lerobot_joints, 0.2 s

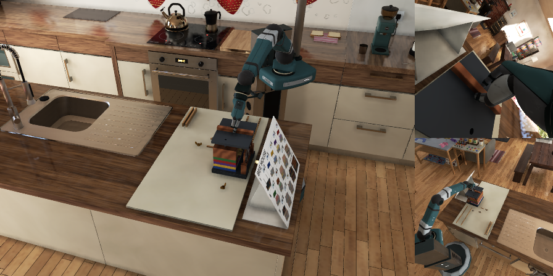R joints 53 44 67 29 -14, 504 -581 218, -7 -15 -99, 75 -66 4, 6, tips 17 32 124, 17 61 126, 6 45 63. Torso joints 718. Base. Camera 1756 -1302 1227, -73 34 -59, 43 90 -2
{"j1.pos": 53.1, "j2.pos": 43.8, "j3.pos": 66.9, "j4.pos": 28.9, "j5.pos": -14.3, "grip.pos": 6, "thumb_x.pos": 16.5, "thumb_y.pos": 32.0, "thumb_z.pos": 124.0, "index_x.pos": 16.6, "index_y.pos": 60.9, "index_z.pos": 125.6, "middle_x.pos": 6.4, "middle_y.pos": 45.1, "middle_z.pos": 63.0, "t1.pos": 717.9, "forward.pos": 0.0, "left.pos": 0.0, "turn_left.pos": 0.0}

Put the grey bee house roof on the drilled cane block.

{"j1.pos": 53.1, "j2.pos": 43.8, "j3.pos": 67.3, "j4.pos": 28.4, "j5.pos": -14.4, "grip.pos": 0, "thumb_x.pos": 18.2, "thumb_y.pos": 52.0, "thumb_z.pos": 117.0, "index_x.pos": 19.3, "index_y.pos": 39.9, "index_z.pos": 117.4, "middle_x.pos": 6.4, "middle_y.pos": 45.1, "middle_z.pos": 62.9, "t1.pos": 718.1, "forward.pos": 0.2, "left.pos": 0.0, "turn_left.pos": 0.0}
